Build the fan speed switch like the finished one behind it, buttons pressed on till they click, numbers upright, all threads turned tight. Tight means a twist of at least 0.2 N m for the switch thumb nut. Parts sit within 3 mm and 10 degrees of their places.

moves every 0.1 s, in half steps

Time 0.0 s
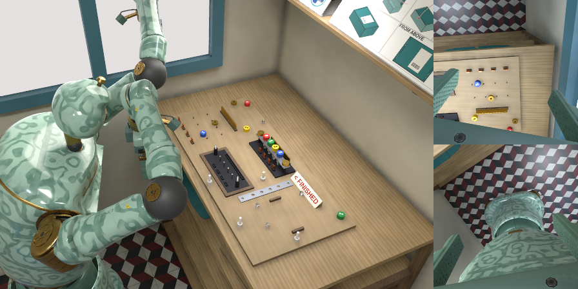C541 R458709476500600500513500401110e480671409 L449687584501600500486500599110e459666520

R498500499 L498500499
hold
B502499501
B504498503
B506497505
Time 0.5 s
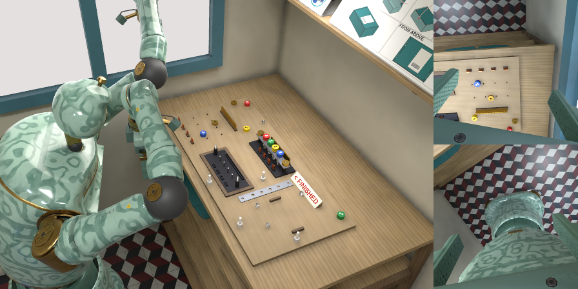C541 R458709476500600500513500401110e481671409 L449687584501600500486500599110e460666520

R500498500 L500498500 B508496506
B510494507
B511493508
B513493510
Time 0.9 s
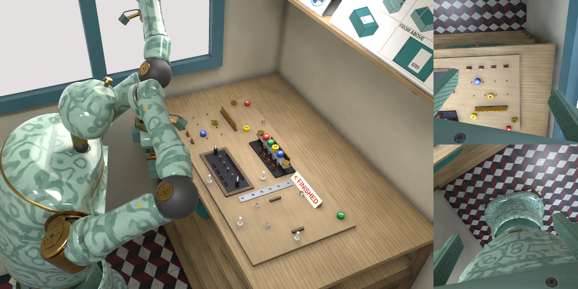C541 R463709476500600500516500401110e486671409 L451687584501600500484500599110e463666520

B515493511
B516492512
B518491513
B519490514
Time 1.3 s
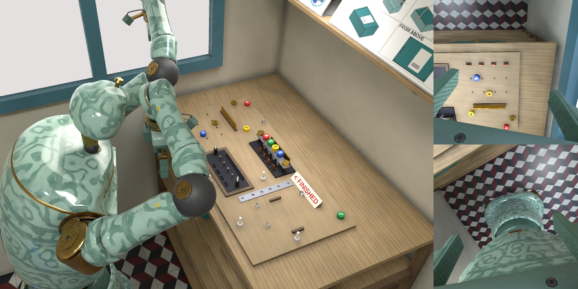C541 R470709477500600500519500402110e496671411 L455687584501600500480500598110e469666521

B519489514
B520489515
B522489516
B522488516
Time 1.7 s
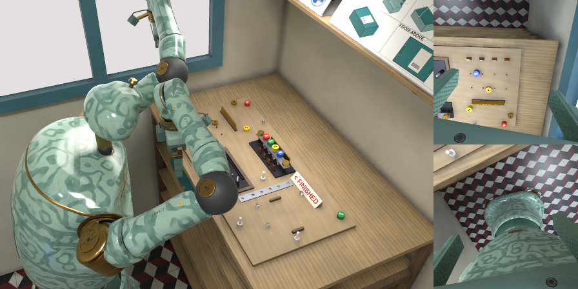C541 R479708478500600500524500403110e508671414 L458687585501600500475500597110e475666522

B522488516
B523488517
B523488517
B523488517
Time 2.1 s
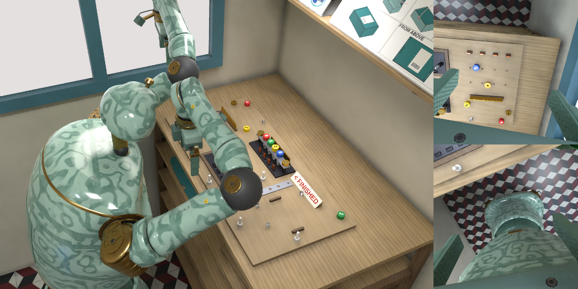C541 R488708480500600500528500404110e521671417 L462687585501600500471500596110e483666524

B523488517
B522489516
B521489515
B520489515
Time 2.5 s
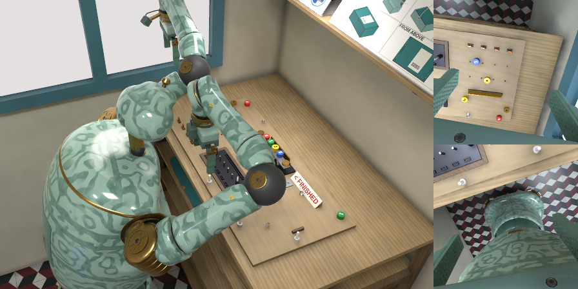C541 R499709482500600500534500406110e534671421 L467687586500600500466500594110e491666525

B520490515
B519490514
B517491513
B516491512
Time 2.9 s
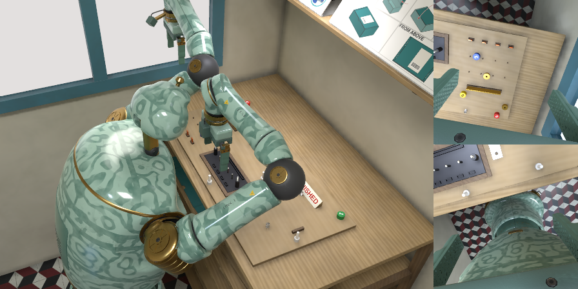C541 R507709485500600500538500407110e545671425 L471687587500600500461500592110e497666527

B515492510
B513493509
B511494508
B509495507
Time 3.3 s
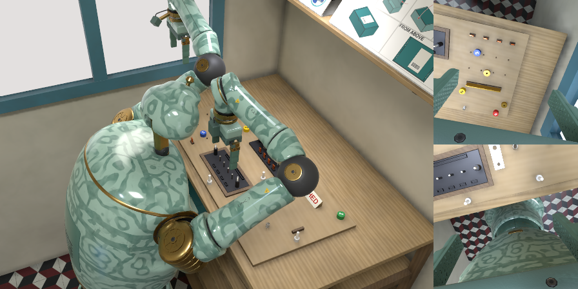C541 R512709486500600500540500408110e552671427 L474687587500600500459500591110e501666529

B507496506
B506497504
B504498503
hold
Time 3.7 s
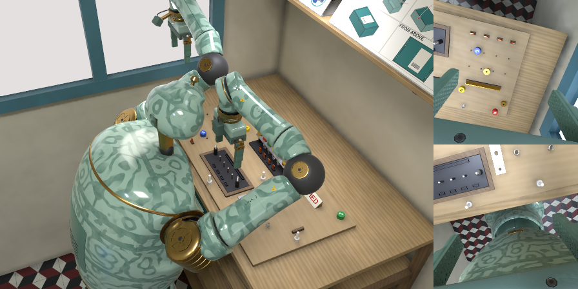C541 R515709487500600500542500409110e555671429 L475687588500600500458500591110e503666529

hold
hold
hold
hold
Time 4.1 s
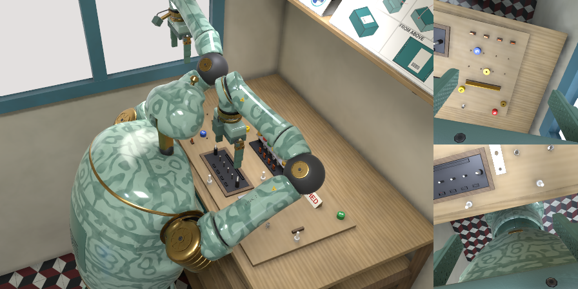C541 R515709487500600500542500409110e555671429 L475687588500600500457500591110e503666529

hold
hold
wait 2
R499492499e496490496 L497492497
R494478497e485466487 L494476497e494484500
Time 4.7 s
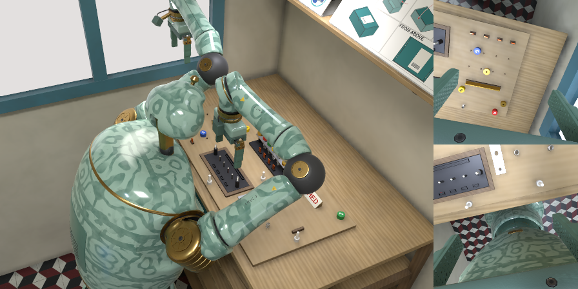C541 R515708487500600500542500409110e555670428 L475687587500600500457500590110e503665529

R493460496501500499500e476448482 L493460496501500499500e490472502
R494450497e473442482 L494450497e484462499
R499450499e476446484 L499450499e481458497
R501458501e481454488 L501460501e486462498
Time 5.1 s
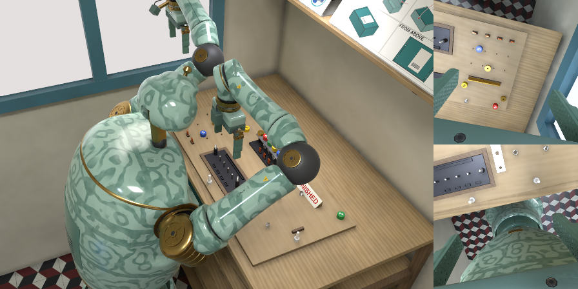C541 R514698487501600501542500409110e549658425 L474676587501600501457500590110e499657529

R501464501e484458491 L501466501e490468499
R503476500e490464491 L503476500e497478500
R504490501499500501500e495480493 L504490501499500501500
hold
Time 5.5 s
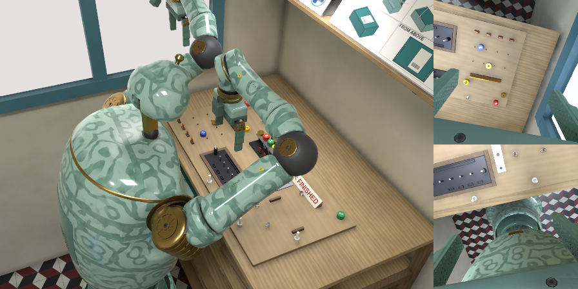C541 R514692487500600501542500409110e547651423 L474671587500600500457500590110e498652529

hold
R499498499
hold
hold
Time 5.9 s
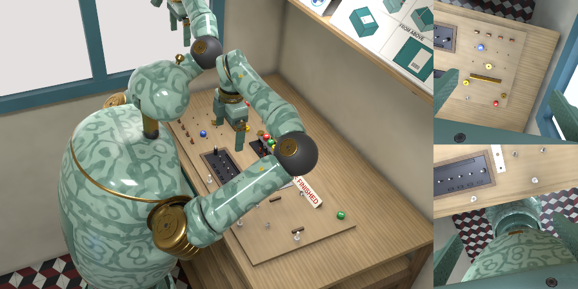C541 R515693487500600500542500409110e547651423 L474671587500600500457500590110e498652529

hold
L495498503503500500500
L488496505504498501500
L483494507504496501500
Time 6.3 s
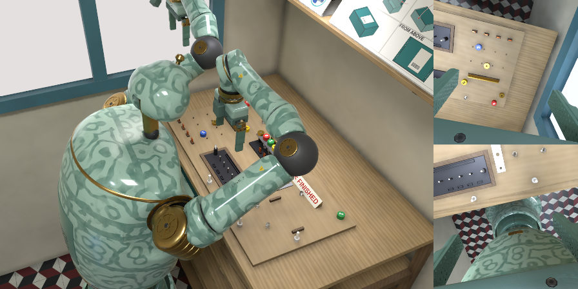C541 R515693487500600500542500409110e547651423 L473671588500600502457498590110e499653529

L481492510506496503500
L477490511507496504500
L472488513507496507500
L468486515509494508500
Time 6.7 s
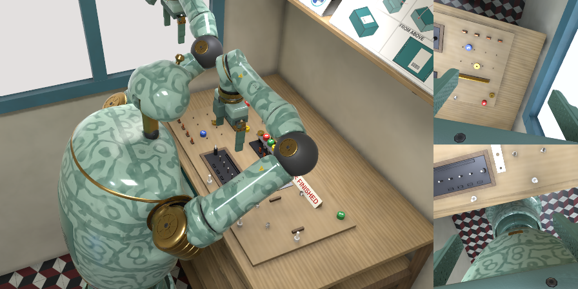C541 R515693487500600500542500409110e547651423 L468669591496600507454492589110e499654533

L463484515512492508500e502514531
L458480517513492509500e503518532
L455478514513492512500e502518531
L452474511515492516500e502520534
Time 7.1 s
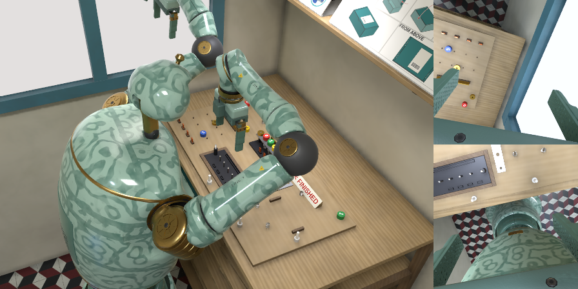C541 R515693487500600500542500409110e547651423 L460665594488598516450481584110e499657539

L451470510517492520500
L449464509517490523500
L449462503518490524500e498524538
L452456500519490527500e497530543
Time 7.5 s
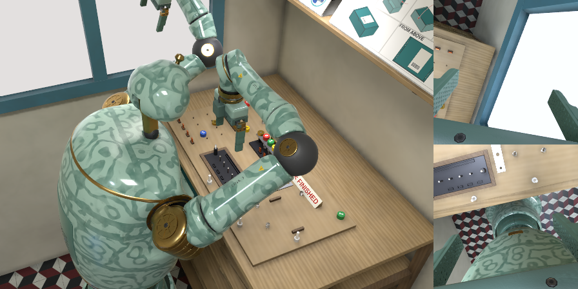C541 R515693487500600500542500409110e547651423 L449658596471592527449461577110e499662547

L456450495517490532500e497534543
L458444490518490537500e494536546
L465440482517490542500e494538543
L477436477517488547500e491544546
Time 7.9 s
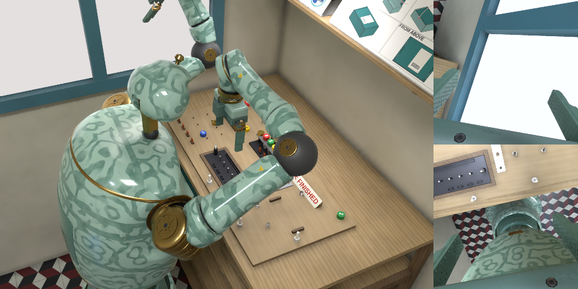C541 R515693487500600500542500409110e547651423 L440645593445576535457438566110e498669556

L490432472517488550500e488546546
L502428467515488556500e484548548
L519430463512486559500e483550546
L540434461511484563500e480552544
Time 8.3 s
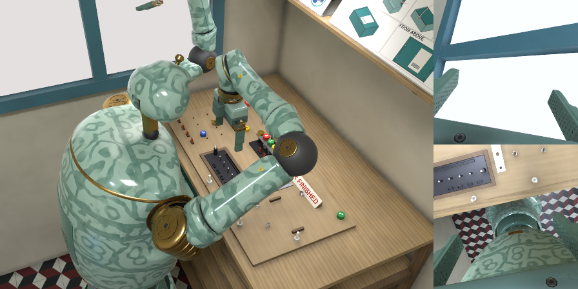C541 R515693487500600500542500409110e547651423 L441630586416542535482419555110e495679566

L560436460508484569500e474554544
L578444460506482572500e469556544
L600460463504480573500e467556543
L624478469502480579500e463558542
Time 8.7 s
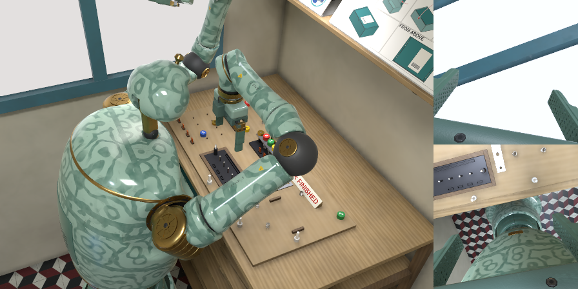C541 R515693487500600500542500409110e547651423 L459618577403490523521417551110e488691576

L639498476499476582500e457558539
L652522480499472585500e450556538
L654546490499468585500e438550539
L650562500498462589500e425542543
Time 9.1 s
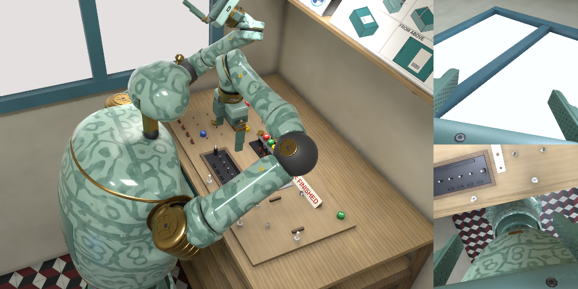C541 R515693487500600500542500409110e547651423 L493623573426433505556443561110e478704584

L629564508501452592500e405524547
L596546519507444589500e382498548
L558522528509440580500e371476543
L535508536510442573500e364466532
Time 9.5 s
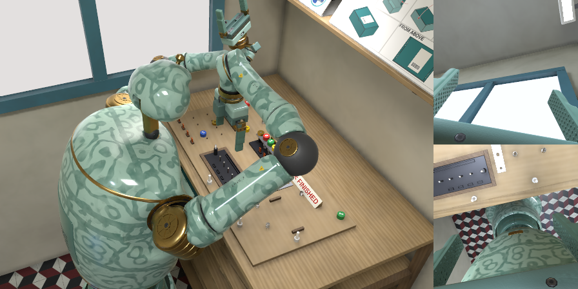C541 R515693487500600500542500409110e547651423 L515633577485402485551479583110e454705594

L528510547507446570500e366466518
L531524552503452572500e376470504
L540542552498464571500
L552560547494476570500
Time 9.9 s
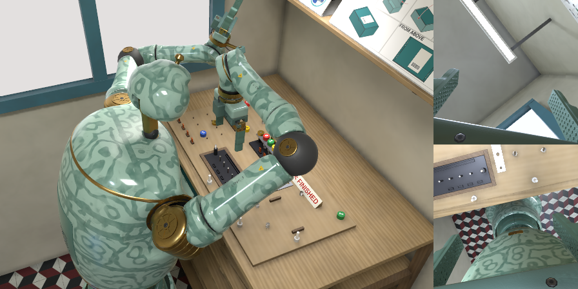C541 R515693487500600500542500409110e547651423 L524640589543411487524498597110e429699595

L566576537491486570500
L572588524490494569500
L570594509487500569500
L564602498485506567500
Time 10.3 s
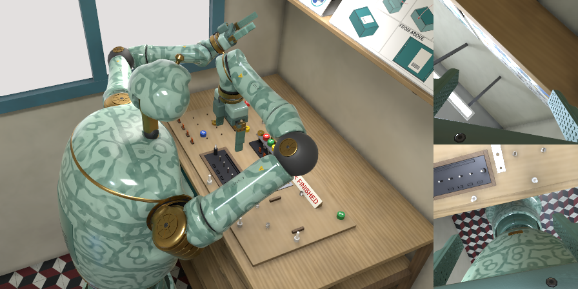C541 R515693487500600500542500409110e547651423 L539660595583444498514516598110e422699594

L554610487485512567500
L543614476485516567500
L528614469485516565500e503488503
L512614462487518563500e504490501
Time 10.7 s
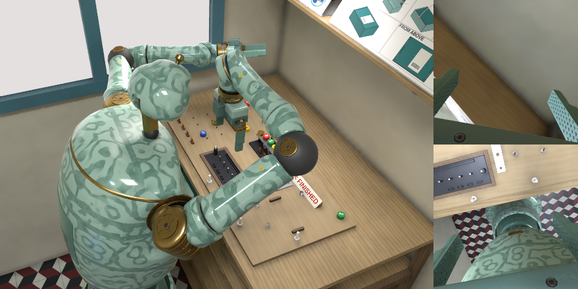C541 R515693487500600500542500409110e547651423 L549686591599491492511534594110e422698595

L496608456486520560500
L481606449486522560500
L469598448488524559500
L457588449490524556500
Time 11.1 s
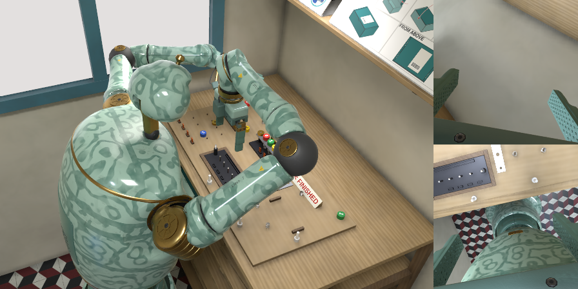C541 R515693487500600500542500409110e547651423 L546710581591533475507547588110e423697595

L449580449493526553500
L443568449493526550500
L441558455496526547500
L440548462498526544500
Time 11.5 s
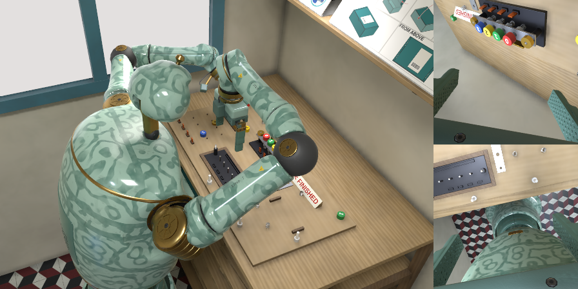C541 R515693487500600500542500409110e547651423 L533726571566562458504554584110e425697595

L446538471501524541500
L452532481505524539500
L461526492509522535500
L472522502513518533500
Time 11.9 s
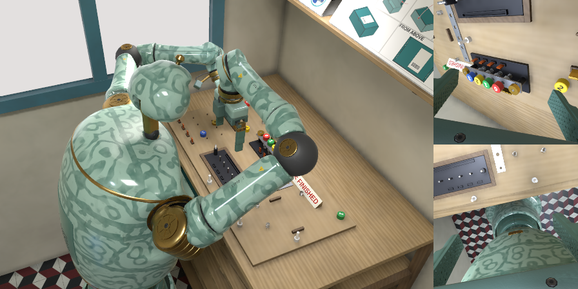C541 R515693487500600500542500409110e547651423 L523734566537579451503552585110e430696596

L485518514519514530500
L497512521521510527500
L509508526524506524500
L517504532528504520500e558490495
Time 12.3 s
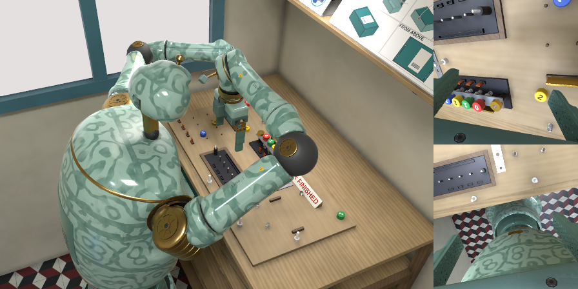C541 R515693487500600500542500409110e547651423 L521737571516591462500539592110e441693596

L525500533528500517500e559498494
L527496530528498514500e556498491
L529494528525498511500e552494490
L527492524522496509500e543498490
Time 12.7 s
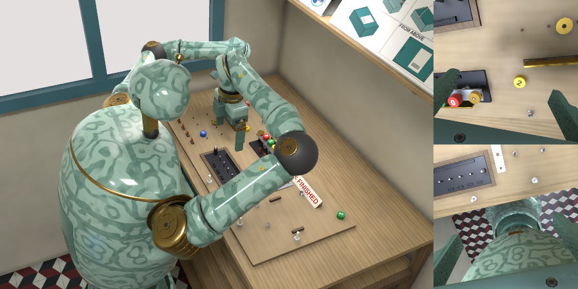C541 R515693487500600500542500409110e547651423 L527736578505598481496519598110e453692594

L525494520520496507500e538502491
L522492517519496506500e533496490
L518492513516498503500e526496491
L513494509511498502500e519498493
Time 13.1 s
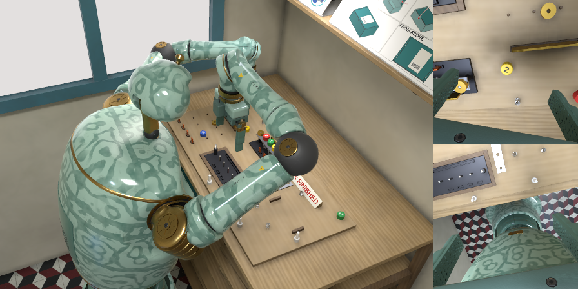C541 R515693487500600500542500409110e547651423 L532735582501600495493505600110e461691592

L510496506509498502500e515500495
L506494505
L503496503503500500500
hold
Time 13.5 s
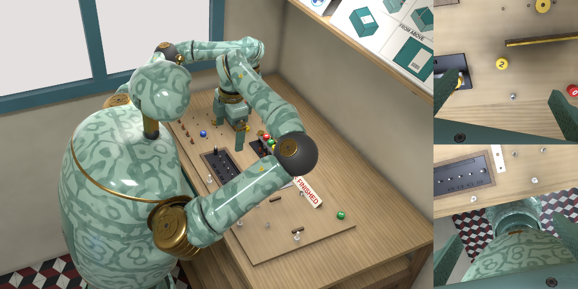C541 R515693487500600500542500409110e547651423 L534734584500600499492501600110e463691591

hold
hold
E499510
L499498499 E498536
E496568
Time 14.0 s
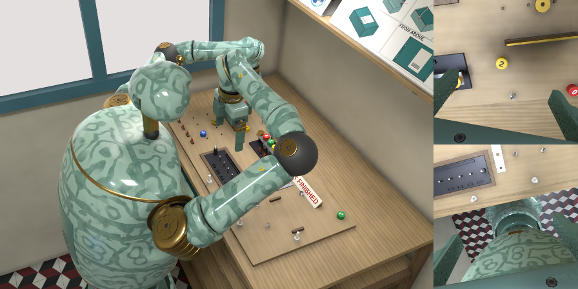C541 R515693487500600500542500409110e547651423 L534734584500600500492500600110e463691591

E494593
E493601
E494589
E496559
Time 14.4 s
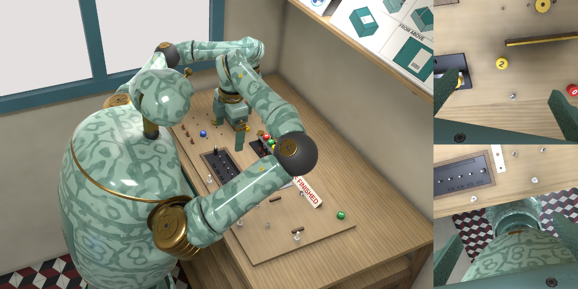C541 R515693487500600500542500409110e547651423 L534734583500600500492500600110e463691591

hold
hold
hold
hold
